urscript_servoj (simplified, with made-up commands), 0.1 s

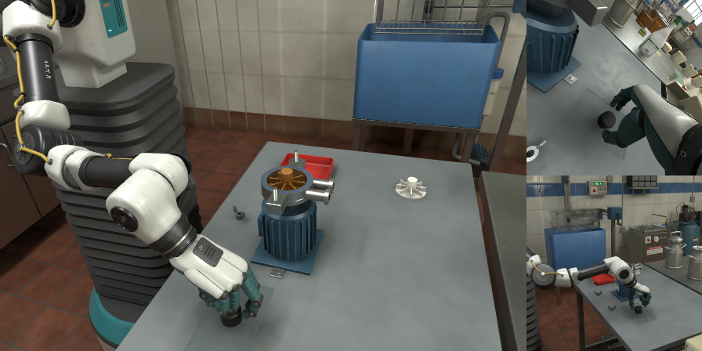R joints 25 38 73 42 -63 -11, 541 -508 45, 0 0 -100, 100 0 0, 49, tips 15 15 124, 24 79 125, 6 79 125, -10 41 63, -22 40 57. Torso joints 340. Base. Camera 745 -889 552, -27 80 -53, 96 29 -6
servoj([0.4427, 0.6682, 1.2818, 0.7304, -1.1012, -0.1993])
rq_move(126)
set_thumb([0.015, 0.015, 0.124])
set_index([0.024, 0.079, 0.125])
set_middle([0.006, 0.079, 0.125])
set_ring([-0.010, 0.041, 0.063])
set_little([-0.022, 0.040, 0.057])
set_torso([0.340])
set_base([0.000, 0.000, 0.0000])

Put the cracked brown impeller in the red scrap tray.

servoj([0.3576, 0.7558, 1.4561, 0.7871, -1.0647, -0.1468])
rq_move(154)
set_thumb([0.015, 0.021, 0.124])
set_index([0.024, 0.074, 0.125])
set_middle([0.006, 0.074, 0.125])
set_ring([-0.010, 0.040, 0.066])
set_little([-0.022, 0.039, 0.059])
set_base([0.000, 0.000, 0.0003])
